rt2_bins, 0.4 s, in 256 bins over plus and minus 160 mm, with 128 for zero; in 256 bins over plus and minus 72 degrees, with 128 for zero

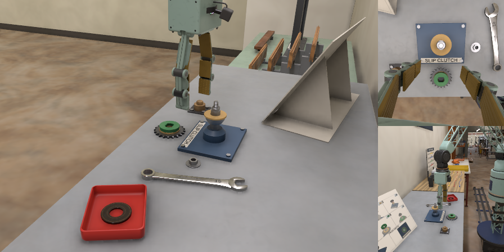R 616 661 126, 1 0 -100, -17 -98 0, 104. Camera 874 -125 457, -29 84 -46, 94 33 2

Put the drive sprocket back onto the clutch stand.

0 81 130 85 128 128 128 104
